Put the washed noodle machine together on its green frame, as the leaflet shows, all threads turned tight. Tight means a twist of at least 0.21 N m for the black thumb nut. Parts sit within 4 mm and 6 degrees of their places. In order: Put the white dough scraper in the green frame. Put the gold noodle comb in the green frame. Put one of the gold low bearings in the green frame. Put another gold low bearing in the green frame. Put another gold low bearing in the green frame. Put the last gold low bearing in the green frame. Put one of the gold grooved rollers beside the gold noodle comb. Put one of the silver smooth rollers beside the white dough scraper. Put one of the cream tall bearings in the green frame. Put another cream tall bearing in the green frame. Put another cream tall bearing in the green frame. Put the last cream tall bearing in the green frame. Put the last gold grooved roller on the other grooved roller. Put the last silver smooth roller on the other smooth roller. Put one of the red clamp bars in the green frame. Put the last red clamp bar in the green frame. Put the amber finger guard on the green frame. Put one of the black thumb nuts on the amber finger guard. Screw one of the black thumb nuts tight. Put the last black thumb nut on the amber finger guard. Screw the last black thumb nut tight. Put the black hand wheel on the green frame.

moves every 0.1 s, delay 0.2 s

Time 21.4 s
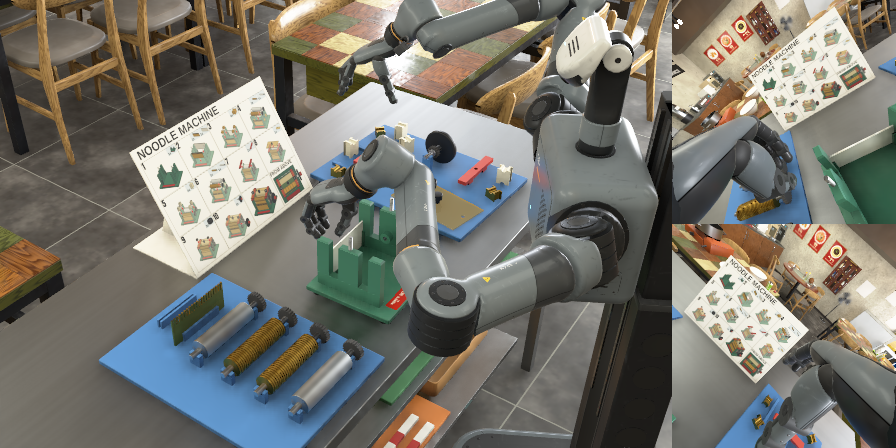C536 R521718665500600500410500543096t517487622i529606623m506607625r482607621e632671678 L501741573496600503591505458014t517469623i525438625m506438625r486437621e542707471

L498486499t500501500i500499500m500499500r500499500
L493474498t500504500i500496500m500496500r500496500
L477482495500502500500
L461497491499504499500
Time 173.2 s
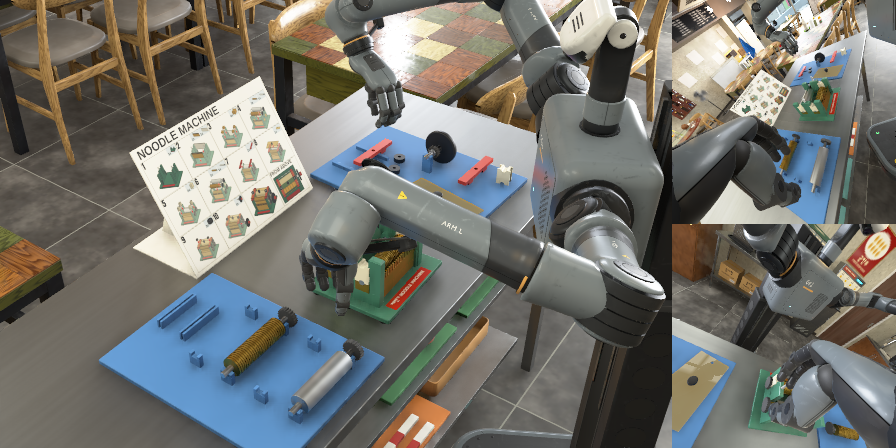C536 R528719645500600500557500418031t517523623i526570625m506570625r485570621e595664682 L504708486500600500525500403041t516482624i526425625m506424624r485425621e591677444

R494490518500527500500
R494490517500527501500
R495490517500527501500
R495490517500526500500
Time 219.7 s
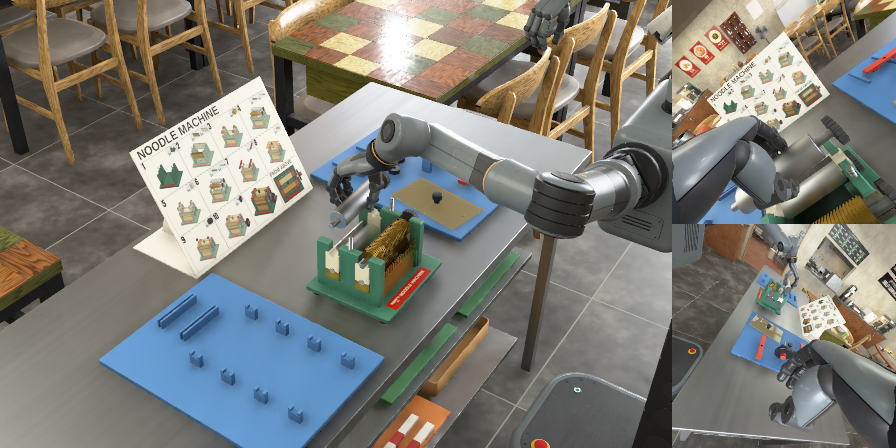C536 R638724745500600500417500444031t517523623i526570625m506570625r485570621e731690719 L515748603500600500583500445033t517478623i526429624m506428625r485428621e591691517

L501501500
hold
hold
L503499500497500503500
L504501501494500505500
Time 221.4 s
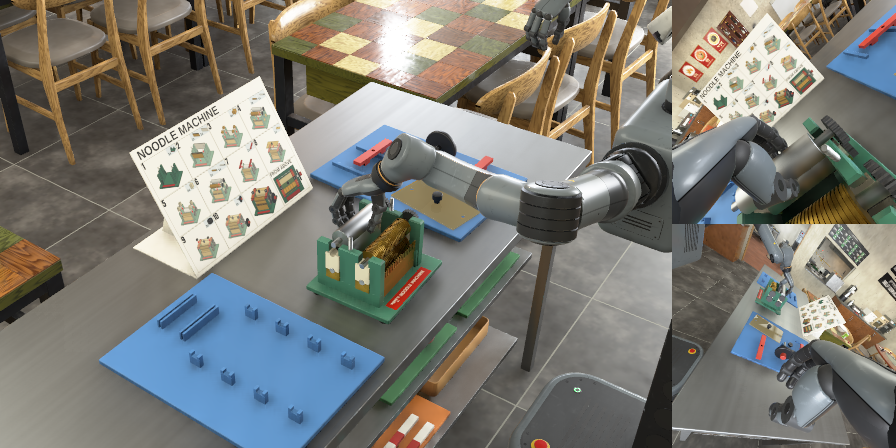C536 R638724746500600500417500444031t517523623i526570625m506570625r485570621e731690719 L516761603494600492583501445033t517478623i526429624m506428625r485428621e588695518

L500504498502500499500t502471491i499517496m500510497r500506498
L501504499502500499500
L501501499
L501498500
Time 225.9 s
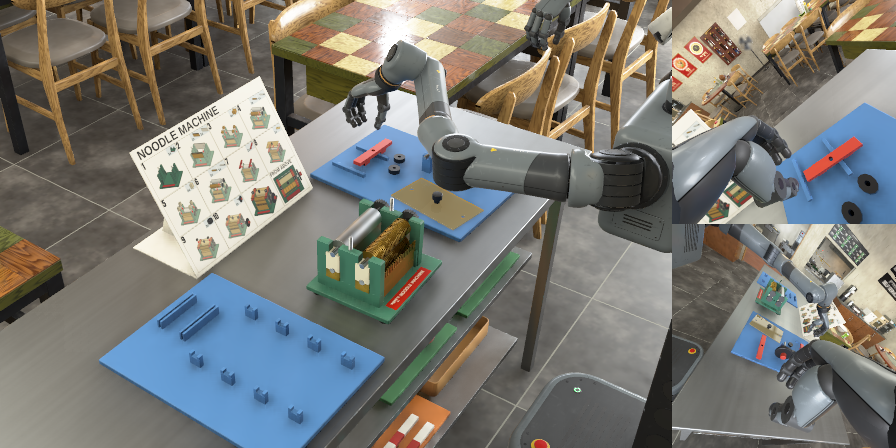C536 R638724746500600500417500444031t517523623i526570625m506570625r485570621e731690719 L525756703501600499580499440029t517476623i526431625m506430625r485430621e563721599

L499530508
L499520501501500500500
L499509499
hold
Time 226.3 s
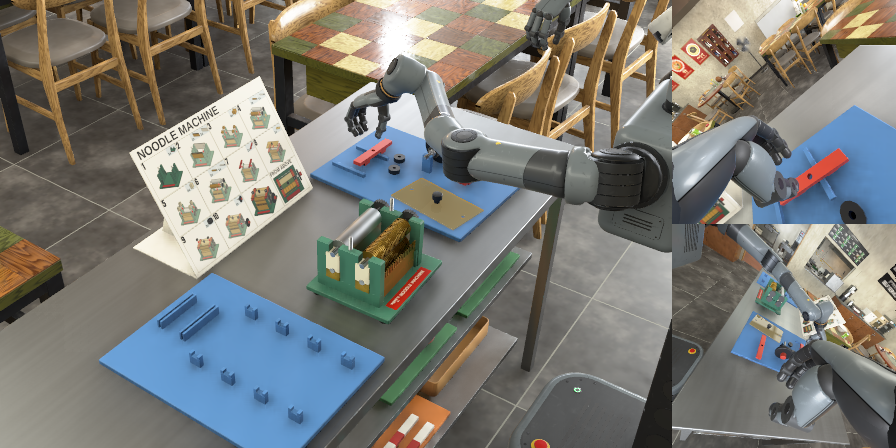C536 R638724746500600500417500444031t517523623i526570625m506570625r485570621e731690719 L526770713500600499579500439029t517476623i526431625m506430625r485430621e569726609

hold
hold
hold
hold
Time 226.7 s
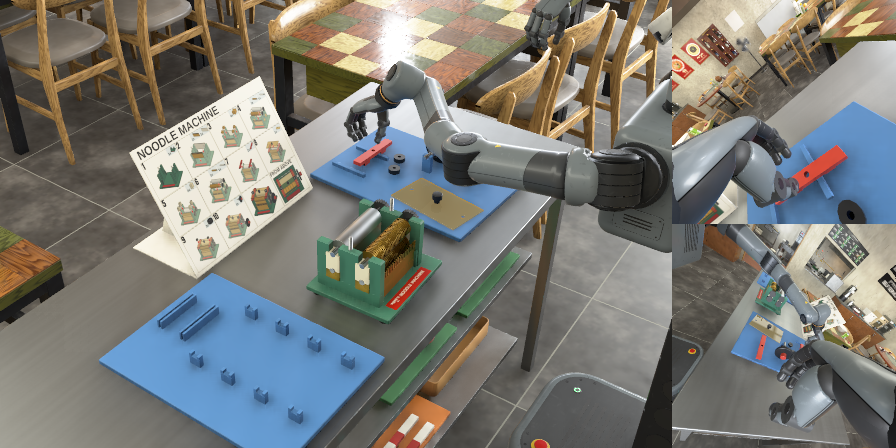C536 R638724746500600500417500444031t517523623i526570625m506570625r485570621e731690719 L526772713500600500579500439029t517476623i526431625m506430625r485430621e569727609

L499501500
hold
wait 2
L504508503t500503500i500497500m500498500r500498500
L508516506
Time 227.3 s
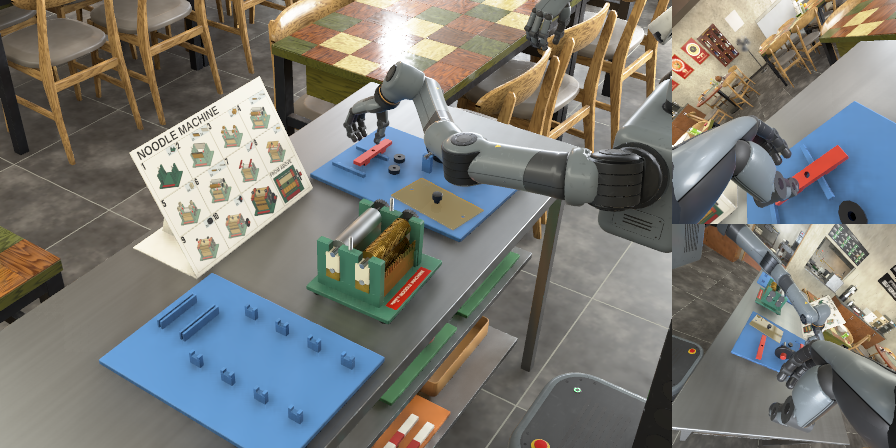C536 R638724746500600500417500444031t517523623i526570625m506570625r485570621e731690719 L525773713500600500579500439029t517476623i526431625m506430625r485430621e569727609

L507520506i500498500r500498500
L504520504
L502518501
L501515500
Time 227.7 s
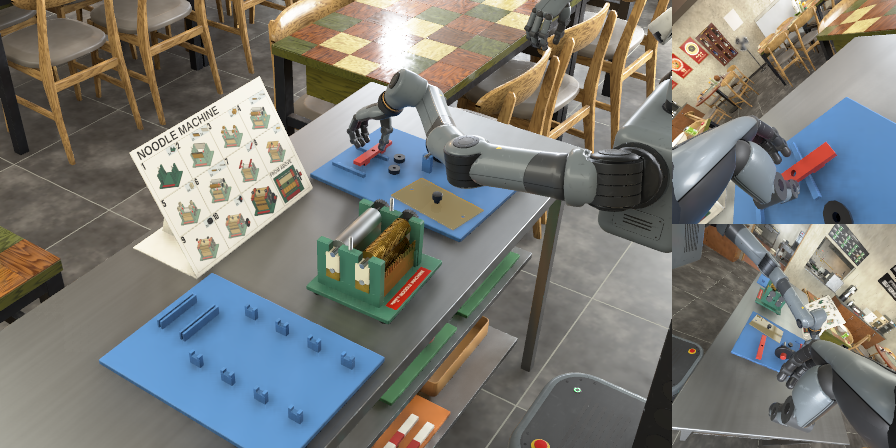C536 R638724746500600500417500444031t517523623i526570625m506570625r485570621e731690719 L528780715500600500579500439034t517478623i526428625m506428625r485428621e571730611

L500508499
hold
hold
Lt500497500i500502500m500503500r500503500
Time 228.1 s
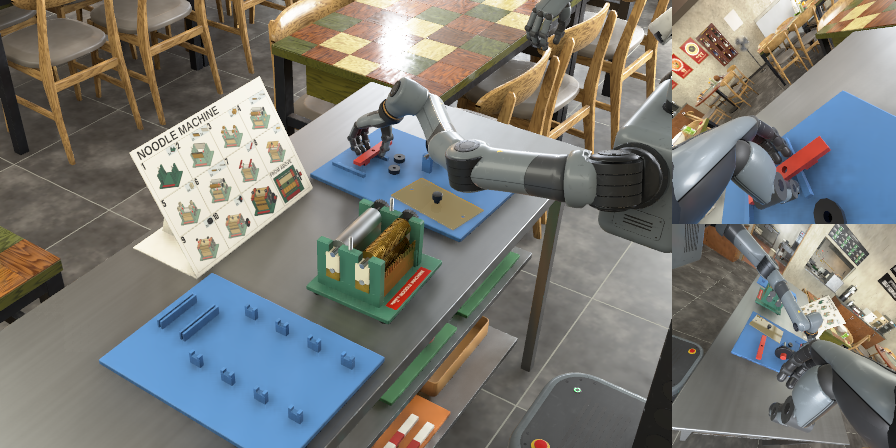C536 R638724745500600500417500444031t517523623i526570625m506570625r485570621e731690719 L528784715500600500579501439034t517478623i526428624m506428625r485428621e572732612

Lt500491500i499508500m500509500r501509500
Lt500494500i499506500m500505500r500506500
Lt500495499i500504499m500501499r500505500
Lt501490497i500506498m500502498r500503500
Lt502483495i499509497m500504498r500503500
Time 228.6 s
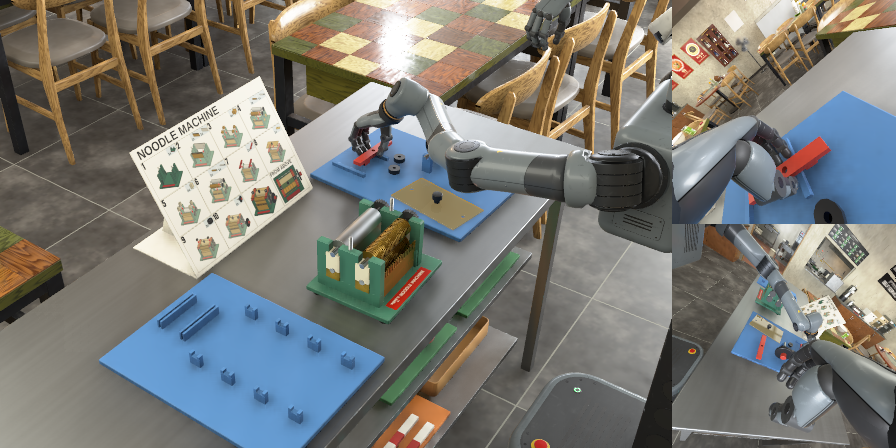C536 R638724745500600500417500444031t517523623i526570625m506570625r485570621e731690719 L528784715499600501579501439023t517473624i525432625m506435625r486434621e572732611

L500501500r500503499
L500491500t501487496i499508498r500504499
L500478499i499509498m500504499
L499461500
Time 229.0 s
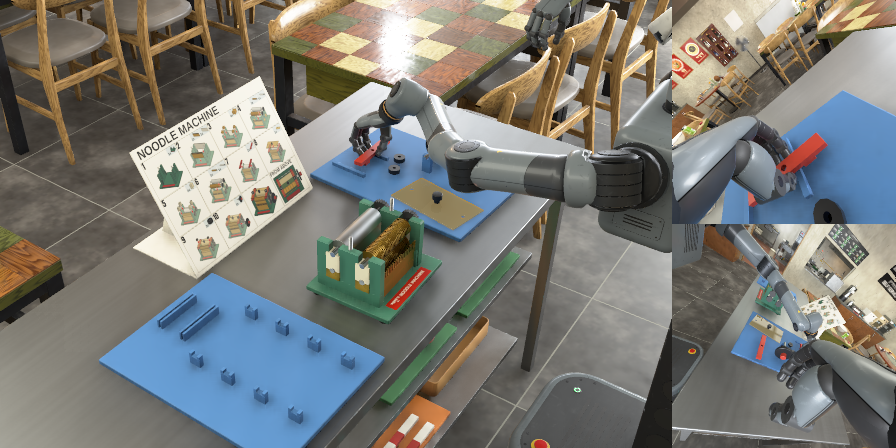C536 R638724745500600500417500444031t517523623i526570625m506570625r485570621e731690719 L528784715500600500579501439017t518468622i525434624m506435624r486436621e572732612

L500451499t501487496e494475500
L501448495500502500500
L501450488500505500500
L501461475499510500500
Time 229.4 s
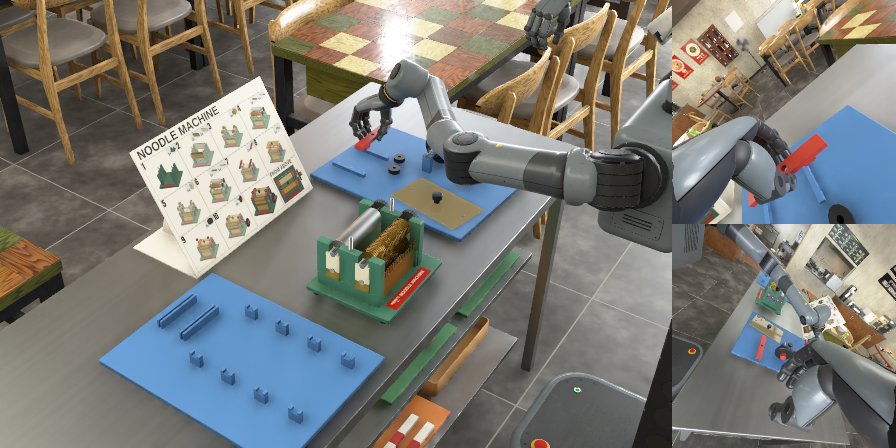C536 R638724746500600500417500444031t517523623i526570625m506570625r485570621e731690719 L528770715500600500579500439017t517469622i525435624m506435624r486437621e570726611

L501473463499515499500
L501482457500518499500
L502485455500519499500
L503487456499518499500e490495453
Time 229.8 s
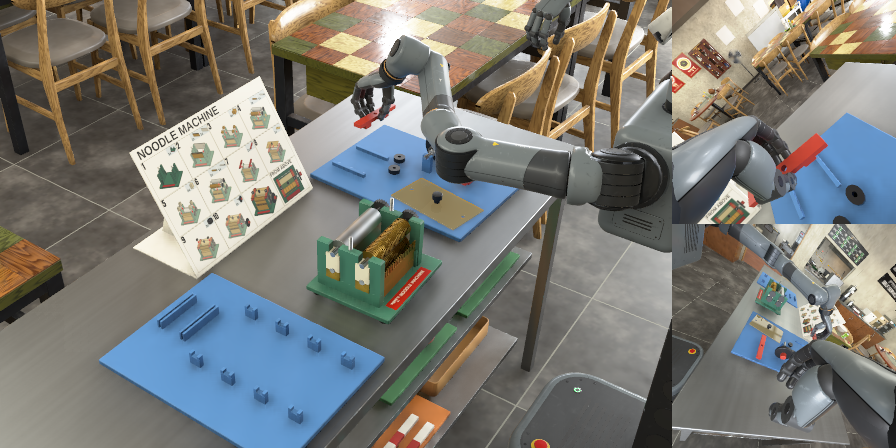C536 R638724746500600500417500444031t517523623i526570625m506570625r485570621e731690719 L529752705500600500570500428017t517469623i525435624m506435624r486437621e563720599

L503487457499518499500
L503487456499519499500
L502487456500519499500
L502487456500519499500
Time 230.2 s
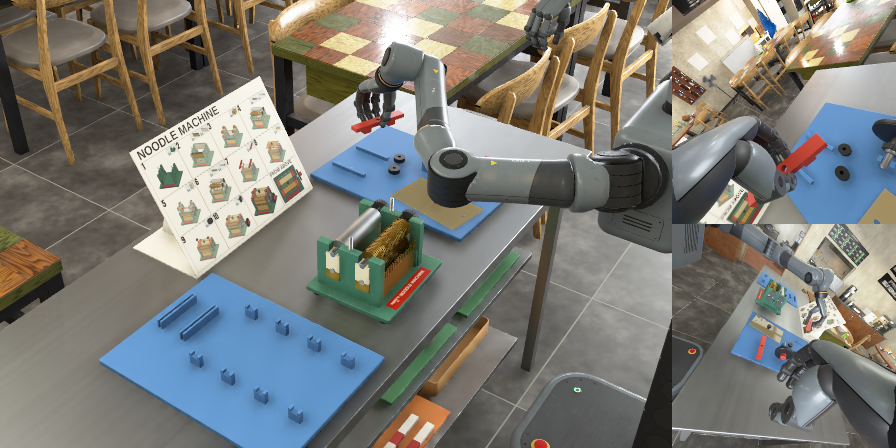C536 R638724746500600500417500444031t517523623i526570625m506570625r485570621e731690719 L530746686499600500547500412017t517469623i525435624m506435624r486437621e558719578

L502487456499518499500
L502486456499518500500
L502486456499519500500
L502487456499519499500
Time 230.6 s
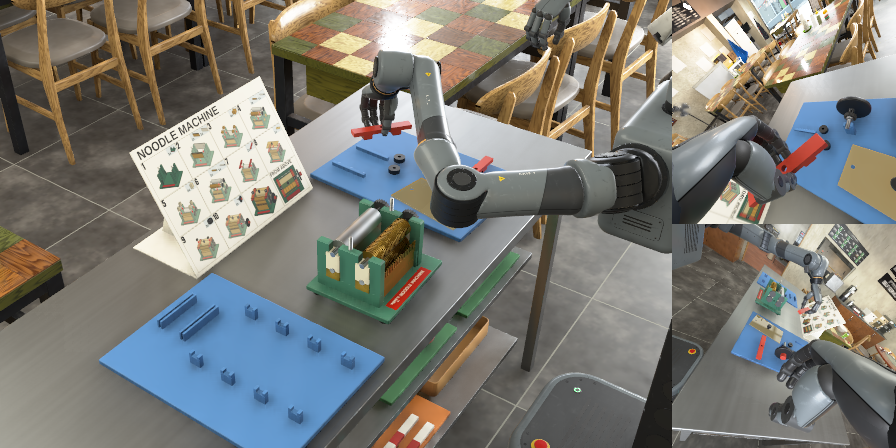C536 R638724745500600500417500444031t517523623i526570625m506570625r485570621e731690719 L530740667499600499521500402017t517469623i525435624m506435624r486437621e559717560

L502487456500518499500
L502487456500518499500e509490476
L502487456499519499500
L502486456499519499500
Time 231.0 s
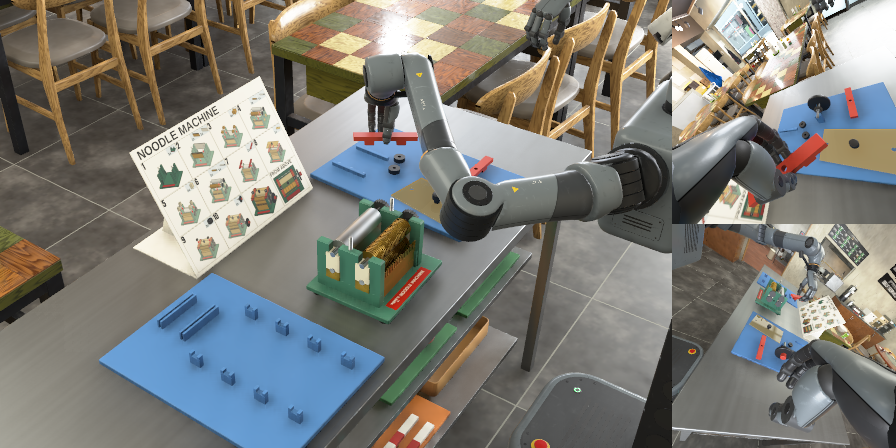C536 R638724746500600500417500444031t517523623i526570625m506570625r485570621e731690719 L531734647498600500493499400017t517469623i525435624m506435624r486437621e563714547

L502488456499518499500
L501491457499518499500
L501499458499518499500t500486496
L501516467500514499500
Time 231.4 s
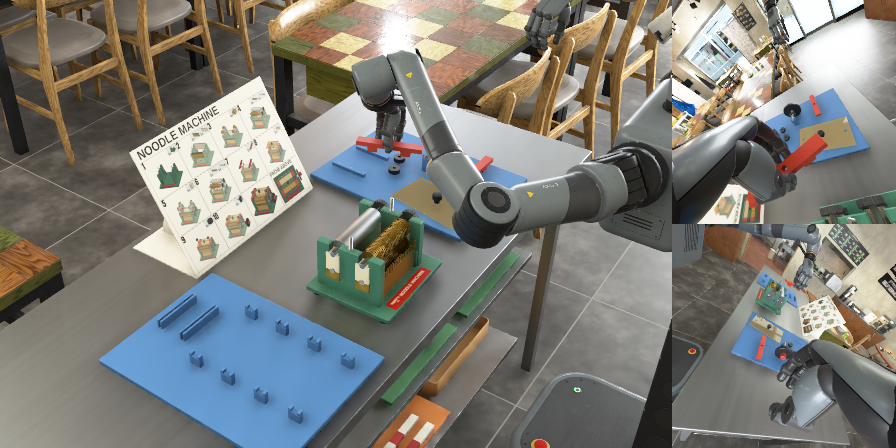C536 R638724746500600500417500444031t517523623i526570625m506570625r485570621e731690719 L533729628498600499465499406017t517469623i525435624m506435624r486437621e567710537

L501532478500509499500
L501537490e507502490
L500534497499501500500
L500528500
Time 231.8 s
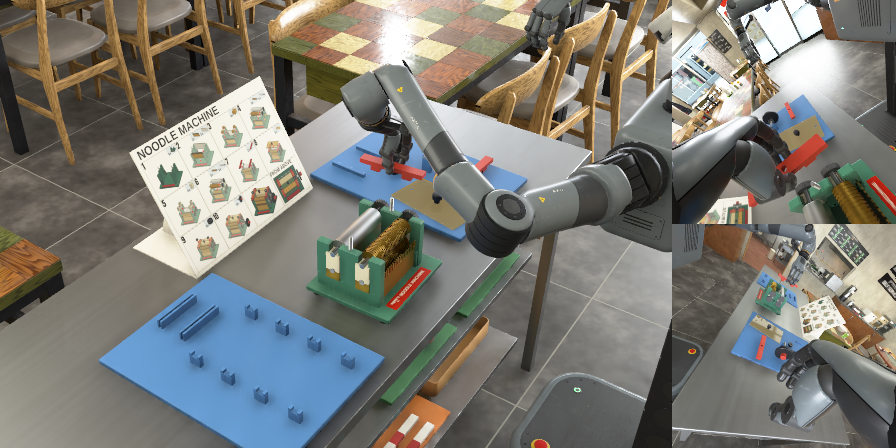C536 R638724745500600500417500444031t517523623i526570625m506570625r485570621e731690719 L533735614499600500446499416017t517469623i525435624m506435624r486437621e572710530

L500522500
L500513499
hold
hold
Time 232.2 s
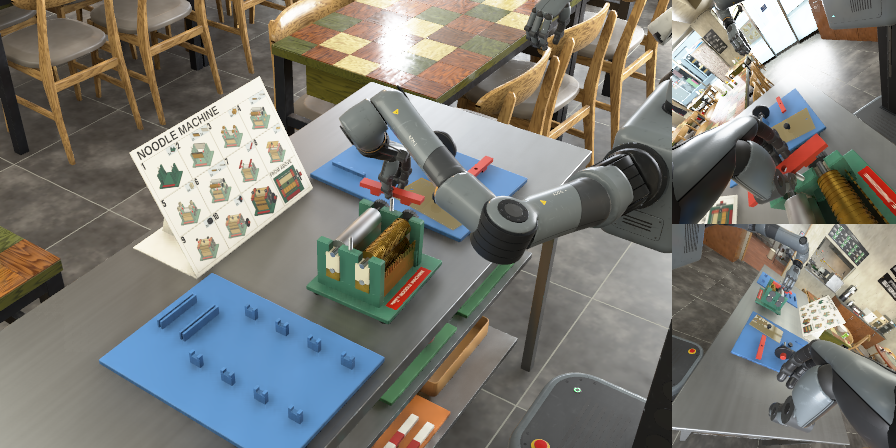C536 R638724746500600500417500444031t517523623i526570625m506570625r485570621e731690719 L533748613499600499446499416017t517469623i525435624m506435624r486437621e573712528

hold
hold
L501498498502504499500
L501498495504507498500
L500500496
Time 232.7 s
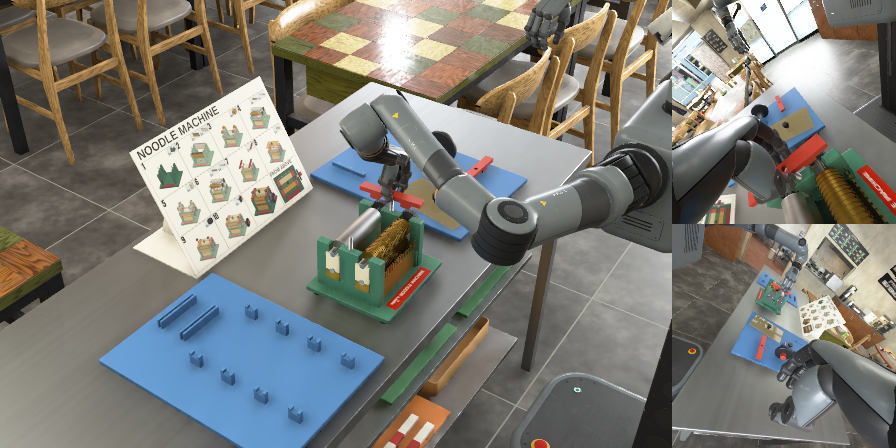C536 R638724746500600500417500444031t517523623i526570625m506570625r485570621e731690719 L533749613499600499446498416017t517469623i525435624m506435624r486437621e573712528

L500501499
L500503500
L500504500
L500505500
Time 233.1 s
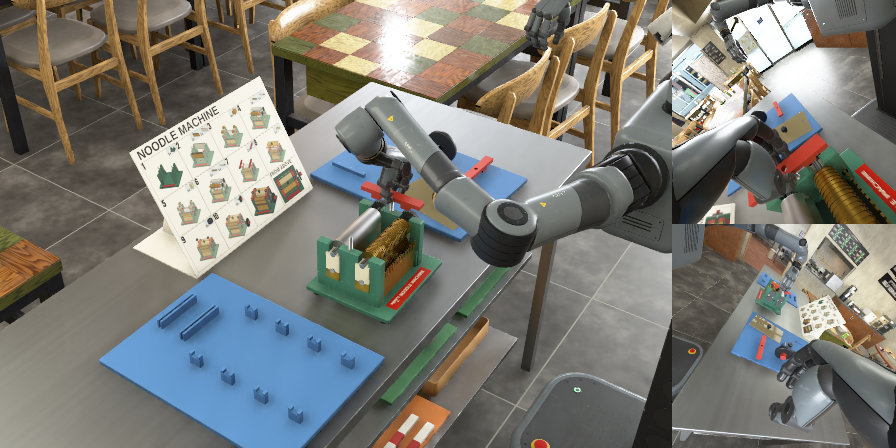C536 R638724745500600500417500444031t517523623i526570625m506570625r485570621e731690719 L533749612500600503440502420017t517469623i525435624m506435624r486437621e573713528

L500504500
L501502500
hold
hold
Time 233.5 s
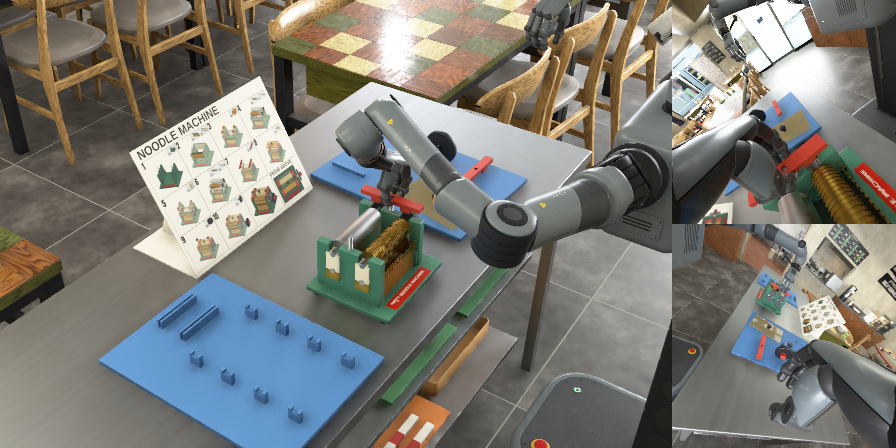C536 R638724745500600500417500444031t517523623i526570625m506570625r485570621e731690719 L533751612500600502441502420017t517469623i525435624m506435624r486437621e573713528

hold
L499495500
L499492500500501500500
L500498500
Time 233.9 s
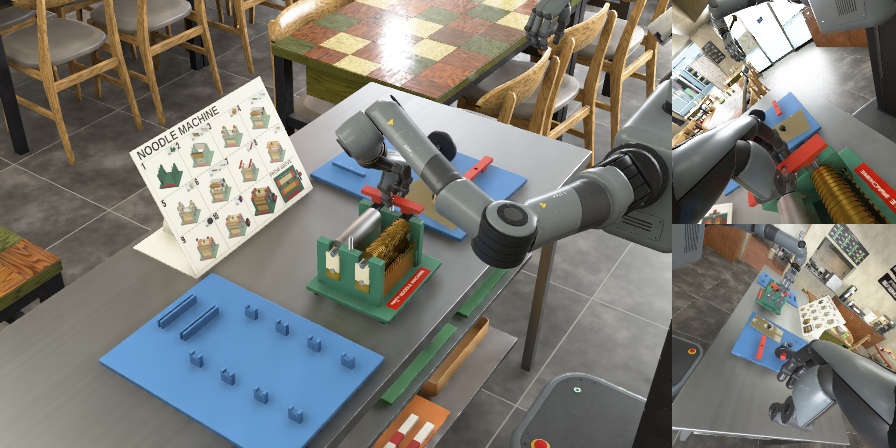C536 R638724745500600500417500444031t517523623i526570625m506570625r485570621e731690719 L533751612500600502441502420017t517469623i525435624m506435624r486437621e573713528

L501505500
L500508500
L500509500
L500509500
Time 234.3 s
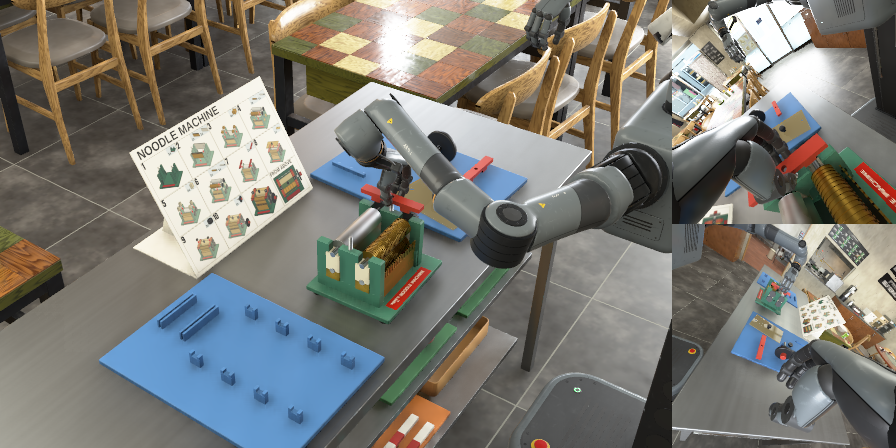C536 R638724746500600500417500444031t517523623i526570625m506570625r485570621e731690719 L533751612500600502440502420017t517469623i525435624m506435624r486437621e573713528

L501508500
L501508500
L500508499
L500505500
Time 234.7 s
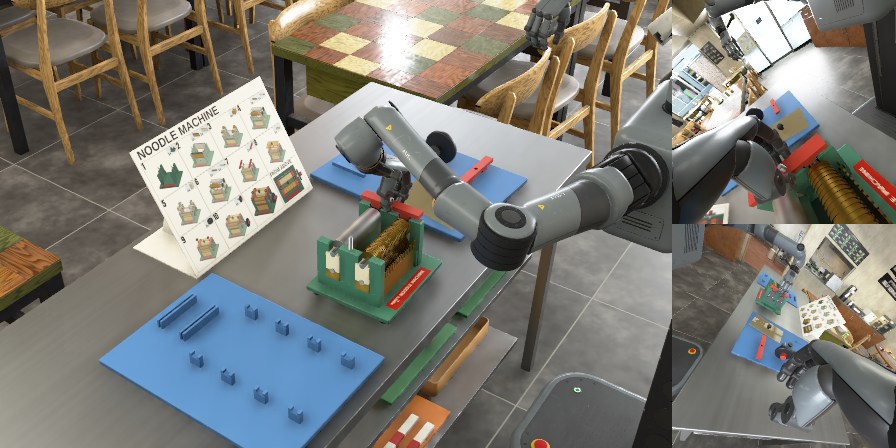C536 R638724745500600500417500444031t517523623i526570625m506570625r485570621e731690719 L533755612500600503440502420017t517469623i525435624m506435624r486437621e573714528

hold
hold
L500500500t500490497i500506499m500502500
Lt500496499i500502500m500501500r500501500
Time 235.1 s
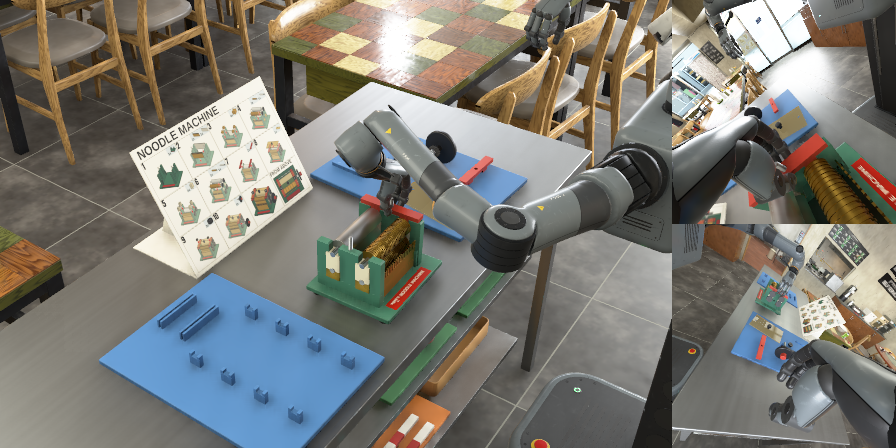C536 R638724745500600500417500444031t517523623i526570625m506570625r485570621e731690719 L533757612501600502440502420017t517469623i525435624m506435624r486437621e573715528

Lt500501500i500499500m500499500r500499500
Lt500501500i500499500r500499500
Lt500502500i500498500m500498500r500498500
Lt500502500i500498500m500497500r500497500
Lt500502500i500498500
Lt500503500m500499500r500497500
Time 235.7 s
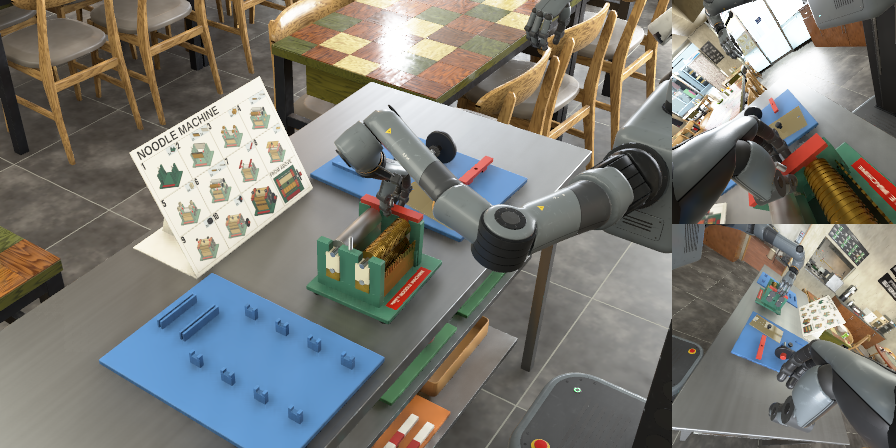C536 R638724745500600500417500444031t517523623i526570625m506570625r485570621e731690719 L533757612500600502440502420022t517471623i525433624m506433624r486435622e573715528

L500498500t500503500m500499500r500496500
L500489500t500503500
L500477500i500499500
L501463500t500502501r500500499
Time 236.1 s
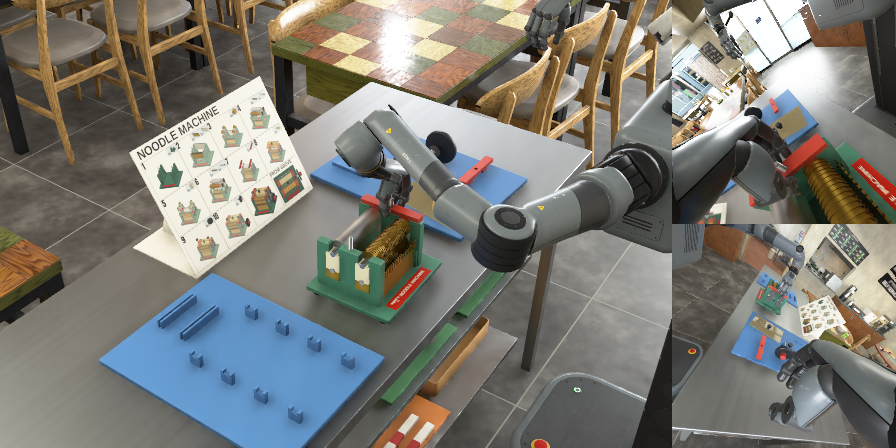C536 R638724745500600500417500444031t517523623i526570625m506570625r485570621e731690719 L533756612501600502440502420027t517474623i526431624m506431624r485431622e573715528

L503456503500498500500m500499501e499487503
L510466514500492500500e500486502
L518481525499486500500t500502500i500498500m500497500r500498500
L522495531499483500500
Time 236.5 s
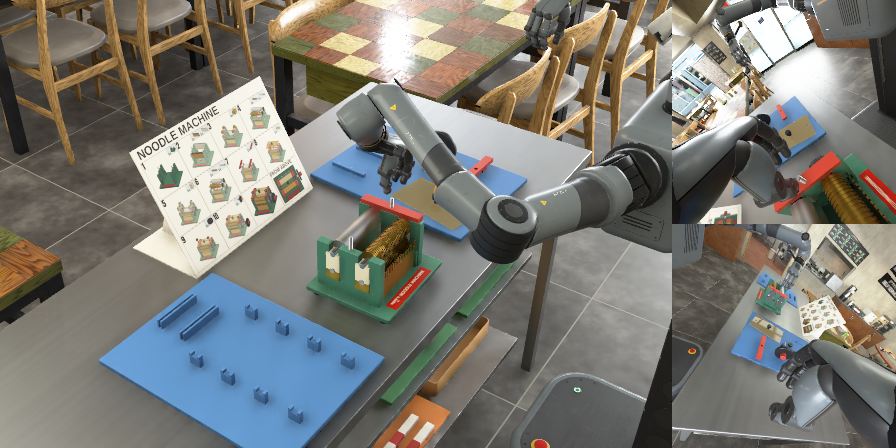C536 R638724745500600500417500444031t517523623i526570625m506570625r485570621e731690719 L534740613500600503442502418030t517477624i526430624m506430625r485430621e573711529

L523504532500482500500
L523509532501482500500
L523510532501482500500
L523510532500482500500
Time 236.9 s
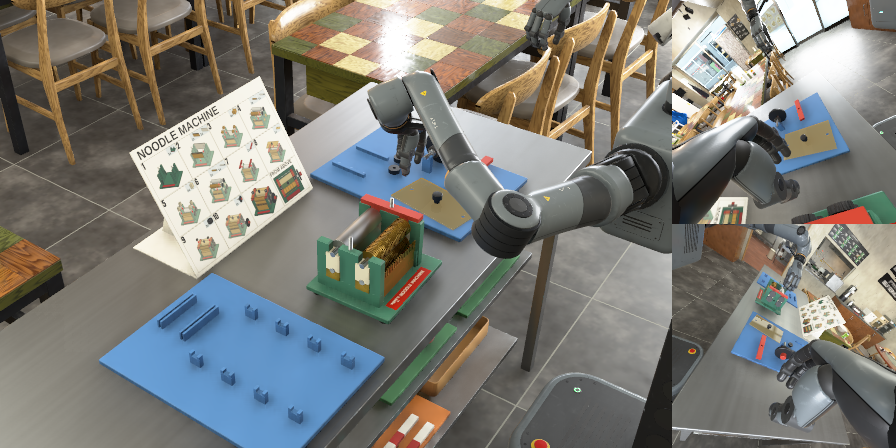C536 R638724746500600500417500444031t517523623i526570625m506570625r485570621e731690719 L544739627500600501465501406034t517478624i526428624m506428624r485428621e574708528

L523509532500482500500
L524509533500482500500
L524510533500482500500
L523510533501482501500
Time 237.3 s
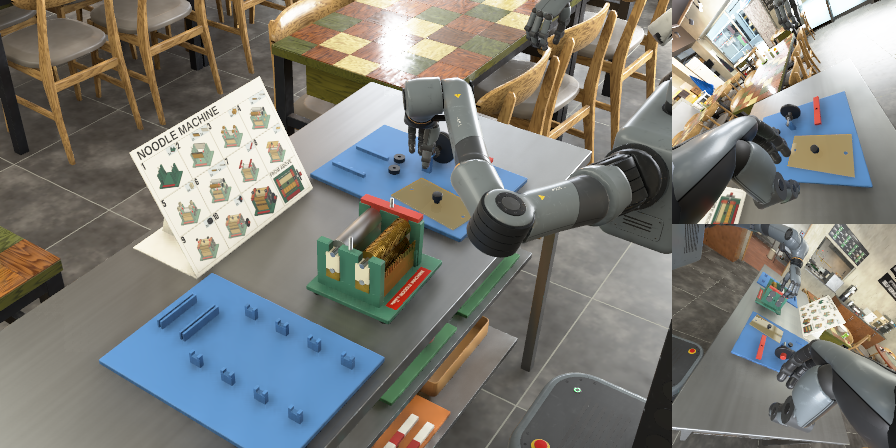C536 R638724745500600500417500444031t517523623i526570625m506570625r485570621e731690719 L554743641500600500492500400034t517478624i526428624m506428624r485428621e572709531

L523509532501482501500
L524509532500482500500
L524509533500482500500
L523509533501482501500e486511543
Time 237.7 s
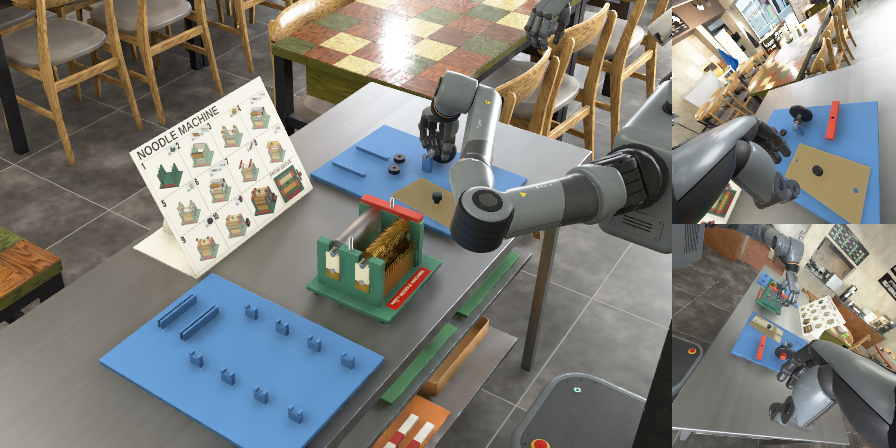C536 R638724745500600500417500444031t517523623i526570625m506570625r485570621e731690719 L564747655500600500520500402034t517478624i526428624m506428624r485428621e566714540

L523509533501482501500
L524509532500482500500
L524509532500482500500
L523509533500482500500
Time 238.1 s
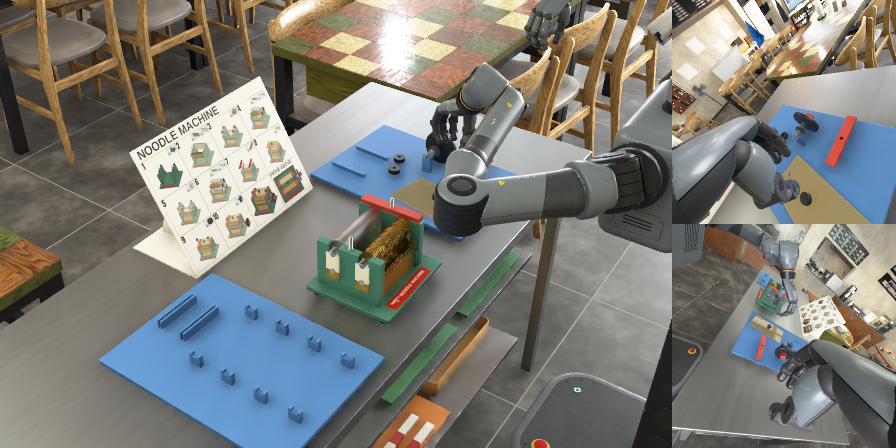C536 R638724745500600500417500444031t517523623i526570625m506570625r485570621e731690719 L574751670500600500546500411034t517478624i526428624m506428624r485428621e560720559

L522509533500482500500
L523514532500482500500
L522520530500483501500
L517531523500487501500e512509536
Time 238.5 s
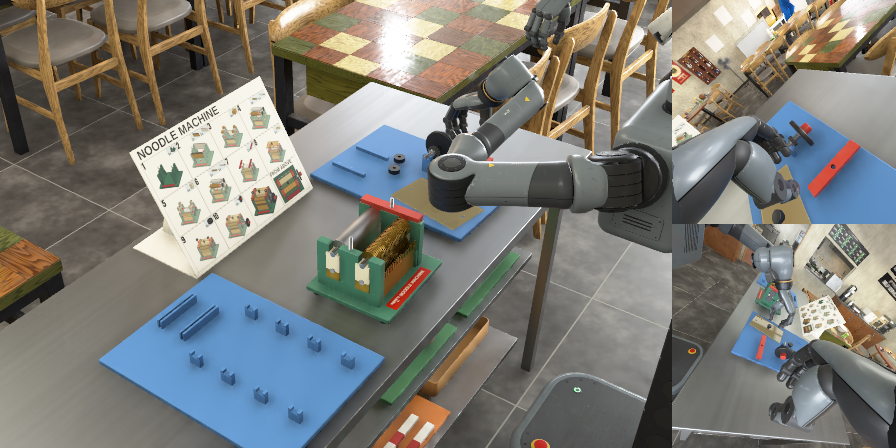C536 R638724746500600500417500444031t517523623i526570625m506570625r485570621e731690719 L584755684500600500569500427034t517478624i526428624m506428624r485428621e559724583

L511539514501491500500
L505534506
L501525501
L500513499500500500500
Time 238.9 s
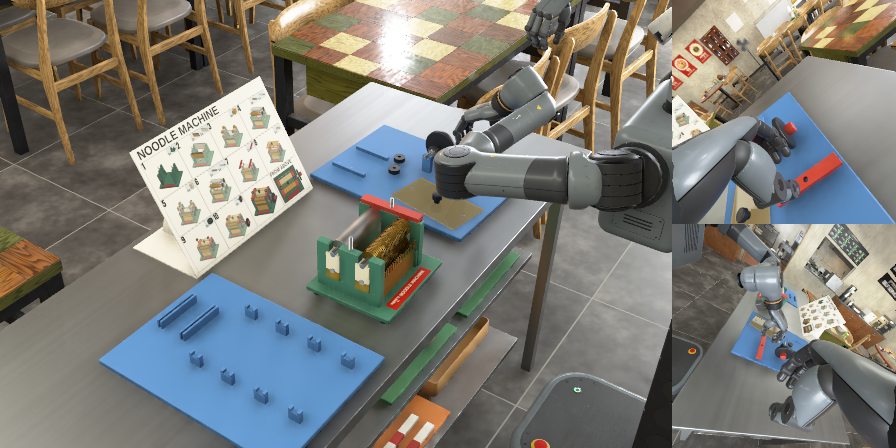C536 R638724746500600500417500444031t517523623i526570625m506570625r485570621e731690719 L591769693500600499581500441034t517478624i526428624m506428624r485428621e564728599

hold
hold
L500500500
L499502500
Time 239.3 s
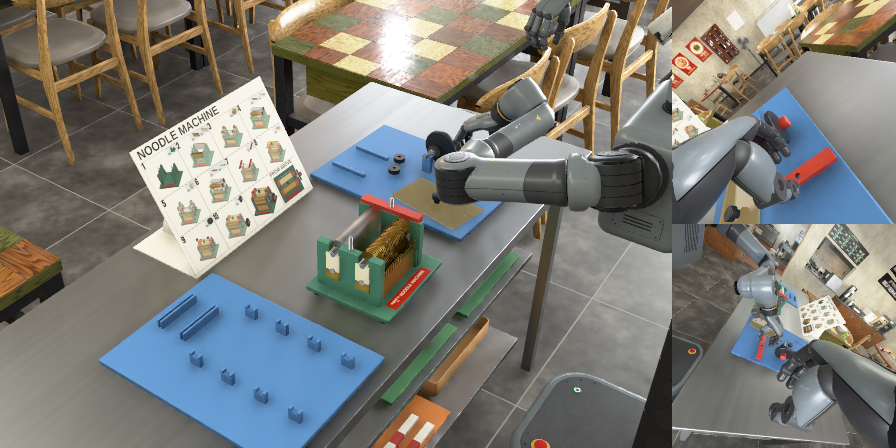C536 R638724746500600500417500444031t517523623i526570625m506570625r485570621e731690719 L591774693500600500581500441034t517478624i526428624m506428624r485428621e565732599

L499509500
L499516500
L499518501
L499517501
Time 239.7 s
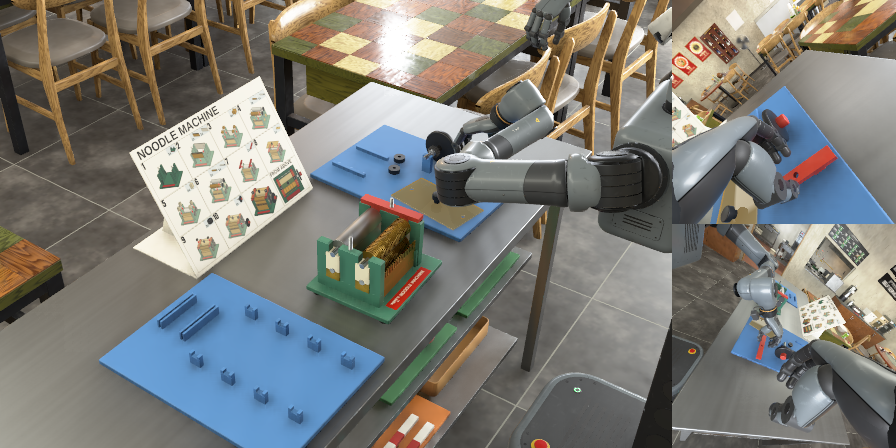C536 R638724745500600500417500444031t517523623i526570625m506570625r485570621e731690719 L591777693500600500581500441034t517478624i526428624m506428624r485428621e565733599

L500516500
L500512499e500503498
L501507499e499500498
hold
